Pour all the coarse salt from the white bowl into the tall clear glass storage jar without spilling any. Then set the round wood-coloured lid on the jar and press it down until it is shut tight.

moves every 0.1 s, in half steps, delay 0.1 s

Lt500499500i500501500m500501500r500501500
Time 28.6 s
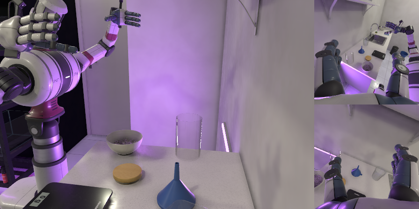C517 R441505408600509501505460408126t500425645i523574647m500574647r477574647e332559391 L460488555526516405404497474126t500576645i523426647m500426647r477426647e416527667

L501504497501502497500t500491500i500509500m500509500r500509500
L502510495502504495500t500488500i500512500m500512500r500512500
L504522490506506489500t500489500i500511500m500511500r500511500
L504534483508510484500t500492500i500511500m500511500r500511500
L506546478512514478500t500493500i500511500m500511500r500511500
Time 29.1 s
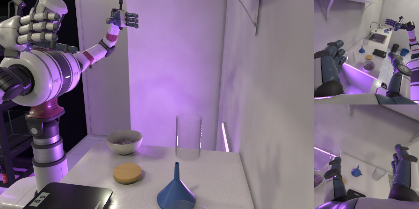C517 R441505408600509501505460408126t500425645i523574647m500574647r477574647e332559391 L461492553522517404403506478104t500563646i523441647m500441647r477441647e417528666

L508554473515516474500t500494500i500511500m500511500r500511500
L510560472516516472500t500494500i500511500m500511500r500511500
L509560470516518470500t500493499i500511500m500511500r500511500
L509560470516518470500t500492499i500511500m500511500r500511500
L509560470516518472500t500491500i500511500m500511500r500511500
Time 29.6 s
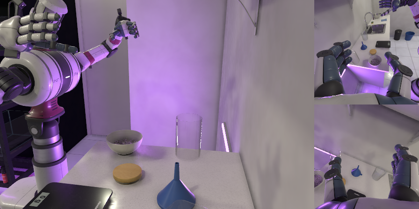C517 R441505408600509501505460408126t500425645i523574647m500574647r477574647e332559391 L463508545513526404406533496078t500553645i523458647m500458647r477458647e422529664

L509560470516518472500t500490500i500511500m500511500r500511500
L509558470516516472500t500490500i500505500m500505500r500505500
L507558471516516470500t500490500i500505500m500505500r500505500
L507558471516518470500t500490500e533506480
L509558470516518472500t500500499i500501500m500501500r500501500
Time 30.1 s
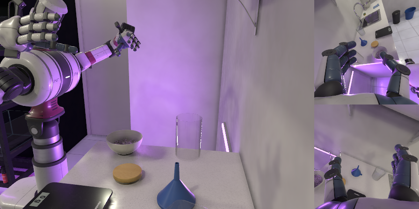C517 R441505408600509501505460408126t500425645i523574647m500574647r477574647e332559391 L465524538506537407419556517055t500540645i523468647m500468647r477468647e429529660

L509558470516516472500t500491499i500506499m500506499r500506499
L507560471516516470500t500496500i500501500m500501500r500501500
L507560471516518470500t500495500
L509558470516518472500t500495500i500501500m500501500r500501500
L509558470516516472500t500498500i500499500m500499500r500499500
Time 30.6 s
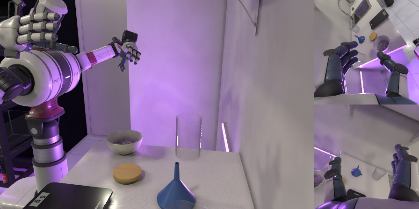C517 R441505408600509501505460408126t500425645i523574647m500574647r477574647e332559391 L467540530503548413441572538046t500534645i523470647m500470647r477470647e438529653

L507558471516516470500
L507560471516518470500
L507560471516518472500e533502469
L507558469516516472500e531498465
L507558469517516469500e531494465
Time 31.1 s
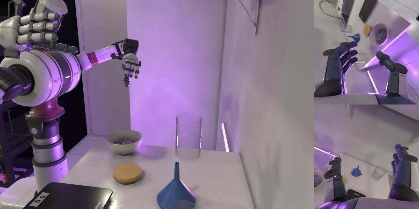C517 R441506408600509501505460408126t500425645i523574647m500574647r477574647e332559391 L469556522504559420469577556046t500533645i523469647m500469647r477469647e446528645

L507558471517516469500e527496461
L507558471516518470500
L507560471516518470500
L507558469514516472500
L505556470513514475500
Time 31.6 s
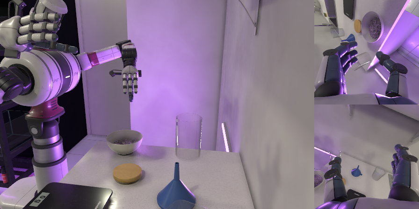C517 R441506408600509501505460408126t500425645i523574647m500574647r477574647e332559391 L471572514509568428500573569046t500533645i523469647m500469647r477469647e453527634

L503556475511512480500
L502554478508508484500e521512467
L500550478504504490500
L498548479502502495500
L497542482
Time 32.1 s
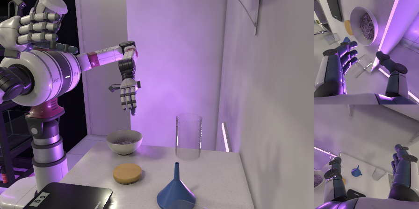C517 R441505408600509501505460408126t500425645i523574647m500574647r477574647e332559391 L471586508513572431514567573046t500533645i523469647m500469647r477469647e458529626

L496538486
L498528490
L499520492
hold
L499504498
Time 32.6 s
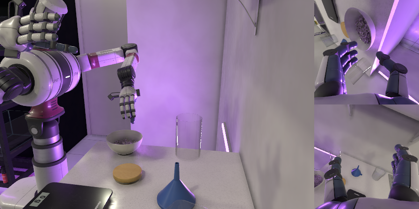C517 R441505408600509501505460408126t500425645i523574647m500574647r477574647e332559391 L471593505513572431514567573046t500533645i523469647m500469647r477469647e461532622

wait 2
Lt500499500i500501500m500501500r500501500
L499506498t500495500i500505500m500505500r500505500
L498512494
L497524488t500495500i500505500m500505500r500505500
L496532484t500498500i500501500m500501500r500501500
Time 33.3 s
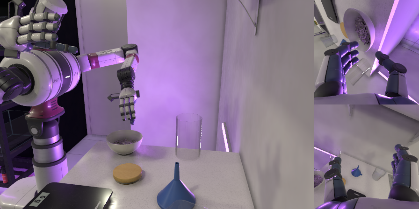C517 R441505408600509501505460408126t500425645i523574647m500574647r477574647e332559391 L470594504513572431514567573038t500530645i523473647m500473647r477473647e462534621

L495540483t500492498i500505499m500505499r500505499
L494544481t500497500i500502500m500502500r500502500
L495546483t500492498i500505499m500505499r500505499e511540480
L494542485t500501500i500499500m500499500r500499500e508538484
L498532490i500499500m500499500r500499500e505528487
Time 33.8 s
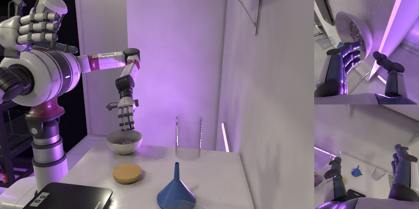C517 R441506408600509501505460408126t500425645i523574647m500574647r477574647e332559391 L469606499513572432514567573027t500523644i523478646m500478646r477478646e464542615

L499524492500500500500t500503501e504520490
L498516494
L498510496
L500504500
hold
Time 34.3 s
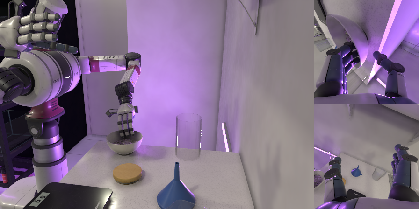C517 R441505408600509501505460408126t500425645i523574647m500574647r477574647e332559391 L469611498513572432514567573031t500526645i523477646m500477646r477477646e465546614

hold
hold
Lt500495500i500504500m500504500r500504500
hold
Li500504500m500504500r500504500
Lt500496500i500504500m500504500r500504500
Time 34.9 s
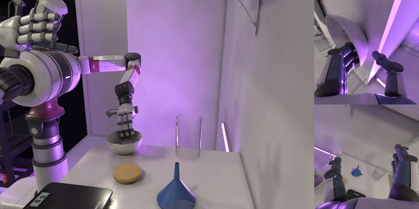C517 R441505408600509501505460408126t500425645i523574647m500574647r477574647e332559391 L469611498513572432514567573023t500521645i523481646m500481646r477480646e465546614

Lt500496500i500504500m500504500r500504500
Lt500496500i500504500m500504500r500504500
Lt500496500i500504500m500504500r500499500
Lt500496500i500504500m500504500
Lt500496500i500504500m500504500
Lt500496500i500499500m500504500
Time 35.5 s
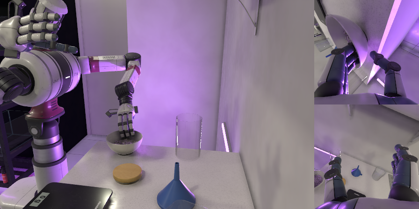C517 R441505408600509501505460408126t500425645i523574647m500574647r477574647e332559391 L469611498513572432514567573010t500515645i523486647m500487646r477481647e465546614

Lt500496500i500499500m500504500
Lt500496500m500505500
Lt500496500m500499500
Lt500496500
Lt500496500
Lt500498500m500501500
Lt500493496i500505498m500506498r500505498
Lt500482490i500511496m500512496r500511497
Lt500473482i500517493m500517492r500516494
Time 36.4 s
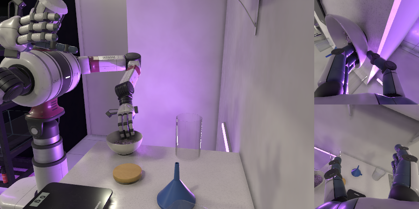C517 R441505408600509501505460408126t500425645i523574647m500574647r477574647e332559391 L469611498513572432514567573000t500507644i523486646m500489646r477482646e465546614

hold
L500494500m500516492r500515494
L500488500m500516493
L500476500
L500462500i500516494
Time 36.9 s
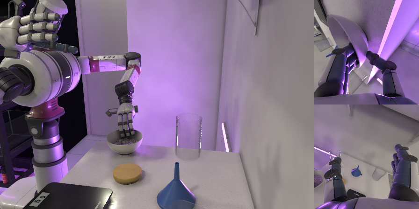C517 R441505408600509501505460408126t500425645i523574647m500574647r477574647e332559391 L469609498513572432514567573000t500505643i523487646m500490646r477483646e465544614

L500452500
L498450501
L500456500t500477485i500517492m500518492r500517493
L500466500
L501478502
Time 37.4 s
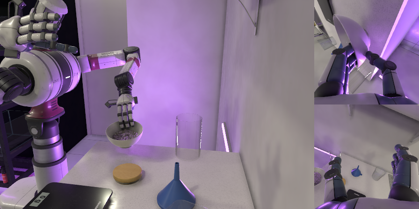C517 R441505408600509501505460408126t500425645i523574647m500574647r477574647e332559391 L469598498513572432514566574000t500505642i523487647m500490647r477482646e464535614

hold
hold
hold
hold
L500498500496500500500
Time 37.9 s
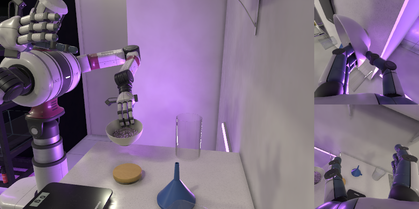C517 R441506408600509501505460408126t500425645i523574647m500574647r477574647e332559391 L469597498513572432514566574000t500505642i523487646m500490647r477482646e464534614

hold
Lt500477486i500517492
L500492500
L503482497498498501500
L512466493496496502500e498490494
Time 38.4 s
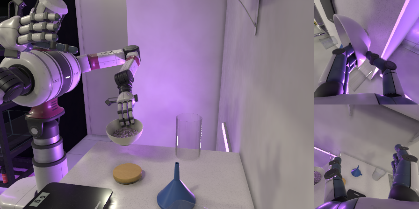C517 R441505408600509501505460408126t500425645i523574647m500574647r477574647e332559391 L469596497514572432514567573000t500505642i523487646m500490647r477482646e464534614

L522450486494492502500e497484499
L534436482490488506500e497480497
L545430473484484509500e498480490
L555428466480480510500t500478487m500518491r500518493e501488487
L560434462477478512500e505502481
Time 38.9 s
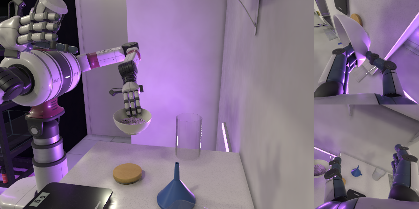C517 R441506408600509501505460408126t500425645i523574647m500574647r477574647e332559391 L479580491518567428501573568000t500505642i523487646m500490647r477482646e463529612

L563444459473476513500e508512477
L566454455471476514500e510518472
L565466453470476512500e512526467
L566474451470476510500e513536464
L564484451467476509500
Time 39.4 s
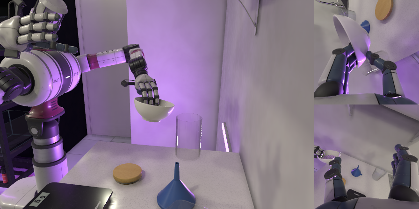C517 R441506408600509501505460408126t500425645i523574647m500574647r477574647e332559391 L496569478527552419478585548000t500505643i523487646m500490647r477483647e466534604

L561490455467478509500
L551496461468482511500
L538500471466486512500
L524506484465492515500
L514508496466498516500
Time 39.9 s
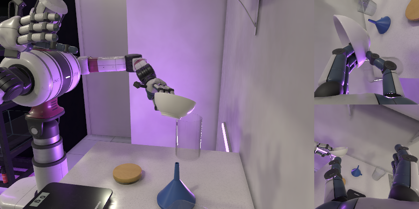C517 R441506408600509501505460408126t500425645i523574647m500574647r477574647e332559391 L509568469534533412461590519000t500505643i523487647m500490646r477483646e468548597

L505508502466500516500
L504508505464502517500
L502510506466502516500t500478488i500518491
L502506506468502516500
L502506506469502515500
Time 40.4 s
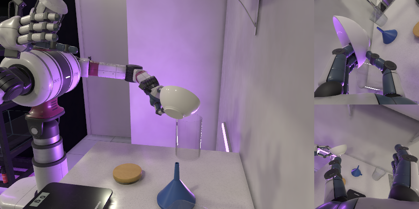C517 R441506408600509501505460408126t500425645i523574647m500574647r477574647e332559391 L510571470529512405447584495000t500506643i523486647m500490646r477484646e466562600

L504504505472502512500
L502506506478502509500t500474483i500517492m500517492r500515493
L502504504482502508500
L501500502487500505500
L500500500493500503500
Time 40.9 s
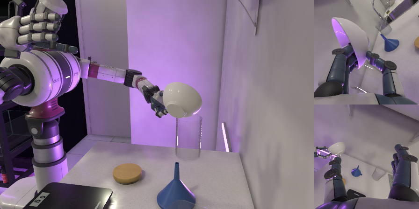C517 R441505408600509501505460408126t500425645i523574647m500574647r477574647e332559391 L511572471527498404439577481000t500505642i523485647m500490646r477485645e465568601

hold
hold
L498496501497500499500
hold
hold
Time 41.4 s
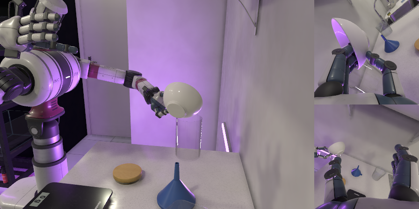C517 R441506408600509501505460408126t500425645i523574647m500574647r477574647e332559391 L510572471527497404438576481000t500505642i523485647m500490646r477485645e465568601

hold
hold
L500498500498500496500
hold
hold
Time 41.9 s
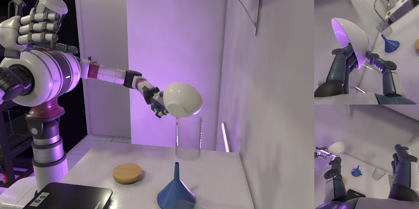C517 R441506408600509501505460408126t500425645i523574647m500574647r477574647e332559391 L510572471527497404439576481000t500505642i523485647m500490646r477485645e465568600

hold
hold
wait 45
L498498501497500499500
L500498500496502500500
L501500502491502499500
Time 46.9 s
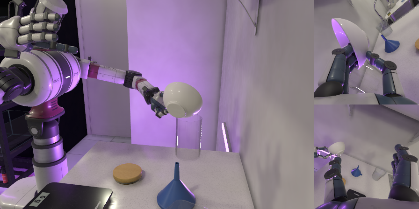C517 R441506408600509501505460408126t500425645i523574647m500574647r477574647e332559391 L510572471527497404438576480000t500505642i523485647m500490646r477485645e465568600

L501500502489502500500
L501504502489502500500
L503500501487502501500
L501502502487502501500
L501502502486500504500
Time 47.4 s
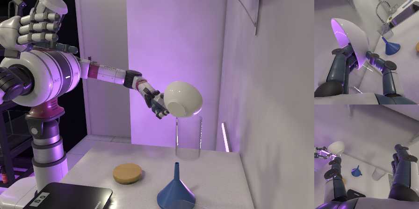C517 R441506408600509501505460408126t500425645i523574647m500574647r477574647e332559391 L511573471525489404437573475000t500505642i523485647m500490646r477485645e465569600

L501502502486500504500
L501502502487500505500
L499502503489502505500
L499500503488502503500
L501500502488500503500
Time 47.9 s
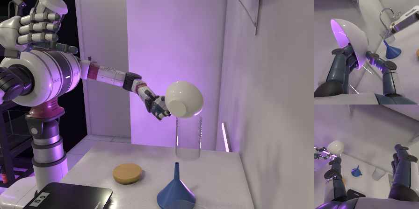C517 R441506408600509501505460408126t500425645i523574647m500574647r477574647e332559391 L511573472525481405433567469000t500505642i523485647m500490646r477486645e464572599

L501500502491500504500
L500500500493500503500
L500498500494500500500
L500498500494500500500
hold
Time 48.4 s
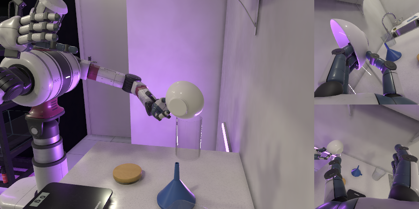C517 R441506408600509501505460408126t500425645i523574647m500574647r477574647e332559391 L511574472526476406431563465000t500505642i523485647m500490646r477486645e464574598

L501498502494502500500
hold
L500498500496500502500
L498498501494500502500
hold
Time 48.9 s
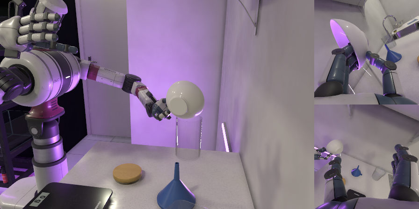C517 R441506408600509501505460408126t500425645i523574647m500574647r477574647e332559391 L512574472526473407429560463000t500505642i523485647m500490646r477486645e463575597

L500498500494500500500
L500498500
L500498500496502500500
L501496502494502502500
L501496502494500502500
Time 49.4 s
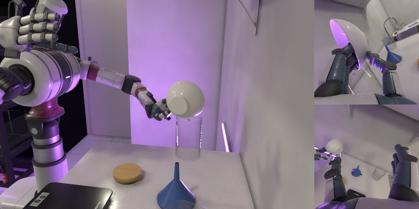C517 R441506408600509501505460408126t500425645i523574647m500574647r477574647e332559391 L512574472525470408428558461000t500505642i523485647m500490646r477486645e463575596

L501496502496500500500
L498496501496500500500
hold
L500498500497500499500
hold
